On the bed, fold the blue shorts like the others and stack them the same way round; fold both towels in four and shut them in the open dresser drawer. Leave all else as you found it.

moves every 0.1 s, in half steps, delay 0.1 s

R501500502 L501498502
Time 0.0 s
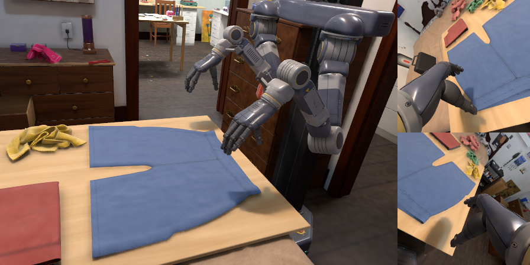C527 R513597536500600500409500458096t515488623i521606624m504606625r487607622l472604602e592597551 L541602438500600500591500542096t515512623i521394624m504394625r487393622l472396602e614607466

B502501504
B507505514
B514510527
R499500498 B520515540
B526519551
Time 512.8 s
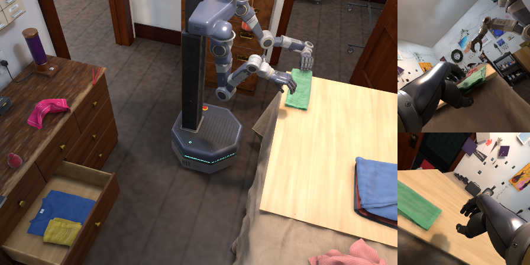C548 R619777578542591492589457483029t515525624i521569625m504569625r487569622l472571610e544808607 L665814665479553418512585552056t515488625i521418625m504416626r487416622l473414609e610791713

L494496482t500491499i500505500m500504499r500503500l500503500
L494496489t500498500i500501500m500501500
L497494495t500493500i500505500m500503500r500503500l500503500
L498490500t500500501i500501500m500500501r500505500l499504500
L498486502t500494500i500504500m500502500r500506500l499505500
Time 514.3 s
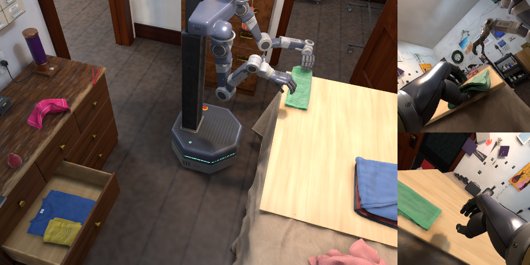C548 R619777578542591492589457483029t515525624i521569625m504569625r487569622l472571610e544808607 L664807663480553418513585552031t515475624i521430625m504427625r488432622l472430609e607793711

L498502500t500493499i500504500m500502500l500502500
L496504499t500496500i500505500m500505500r500504500l500504500
Lm500505500
L498502500t500498501i500504500m500505500r500504500l500504500
L500502502i500503500m500505500l500503500
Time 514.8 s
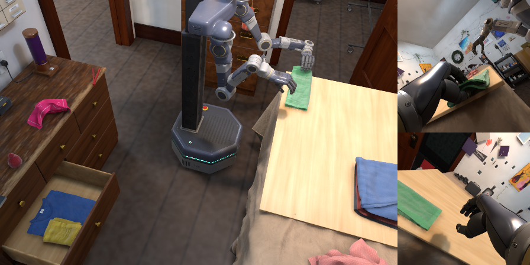C548 R619777578542591492589457483029t515525624i521569625m504569625r487569622l472571610e544808607 L664808662479553418513585552019t515470624i521437625m504434625r488437622l472434609e607793711

L500502502t500496500i500504500m500505500r500504500l500504500
L498502502m500505500
L498502502t500497499m500501500r500505500l500505500
Lt500491497i500504498m500501499r500504500l500505500
Lt500498500i500501500m500501500
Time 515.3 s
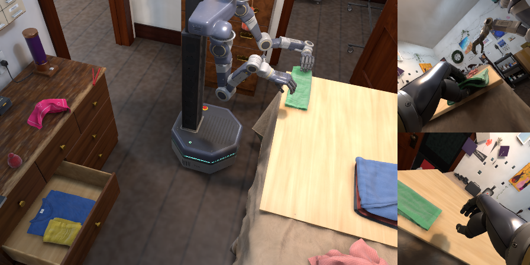C548 R619777578542591492589457483029t515525624i521569625m504569625r487569622l472571610e544808607 L664809663480553418513585551008t515464623i521442625m504439625r488443622l472441609e607793711

Lt500495498i500503499m500502499r500502500l500502500
Lt501490497i499506498m500504499l500501500
L498498502t502485494i499509497m500505498r500502500l500501500
Lt501487495
Ll500501500
Lt501487495
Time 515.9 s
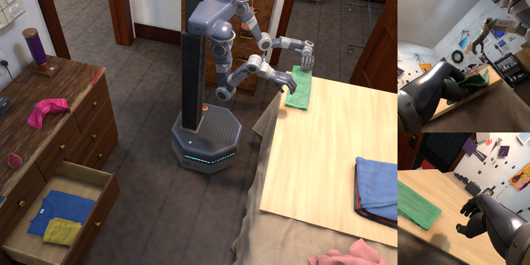C548 R619777578542591492589457483029t515525624i521569625m504569625r487569622l472571610e544808607 L664809663480553418513585552003t515460623i521443625m504442624r488446622l472444609e607793711

hold
Ll500501500
Lr500501500
Li500509497m500504499
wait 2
L499490504504500499500t501486495
L500480508507500497500
L502474511509500498500
L501470513511500498500r500501500l500501500
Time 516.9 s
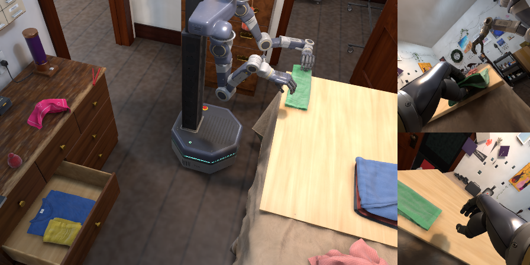C548 R619777578542591492589457483029t515525624i521569625m504569625r487569622l472571610e544808607 L664806664480556420513583554002t516460623i521443625m504442625r488447622l472445609e607793712

L501466515513500497500
L503462515515500495500
L504458517517500496500i499509497
L504454519517500496500m500504499e512488519
L502452519517500496500e515486528
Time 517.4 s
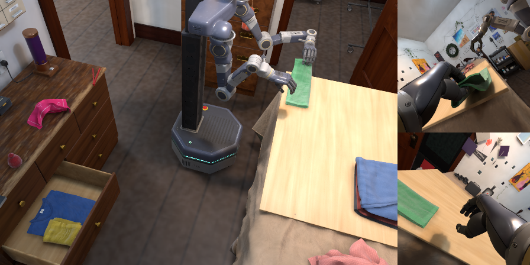C548 R619777578542591492589457483029t515525624i521569625m504569625r487569622l472571610e544808607 L666797669482568429516574566002t516460623i521443625m504442625r488448622l472446609e609791714

L503452517517502496500i500509497e516482530
L504452517520500494500t501485495e520478531
L504452519520500494500t501485494m501504498e520476531
L503454517517500496500i499510497r500501500l500501500e520474531
L501456515517500496500t501484494m501505498e520472533
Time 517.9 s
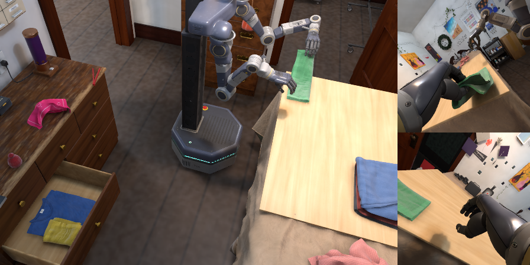C548 R619777578542591492589457483029t515525624i521569625m504569625r487569622l472571610e544808607 L667785675486580442520560578002t516460623i521444625m504443625r488448622l472446609e613786723

L501458515515500495500e520470533
L501462515515500497500e518468530
L501466513513500497500e516468528
L502470511511500496500i499510496l500501500e515470528
L500476508511500498500r500501500e511474523
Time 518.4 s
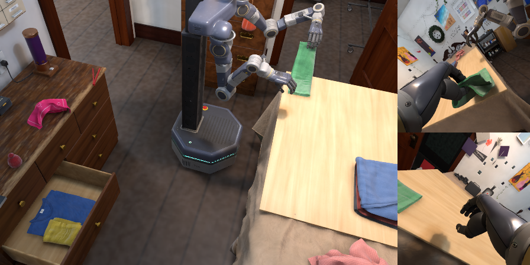C548 R619777578542591492589457483029t515525624i521569625m504569625r487569622l472571610e544808607 L668775679489588454522547586002t516461624i521444625m504443625r488449622l472447609e618778731

L499480506509500498500e509478516
Le506486509
L498496500
hold
hold
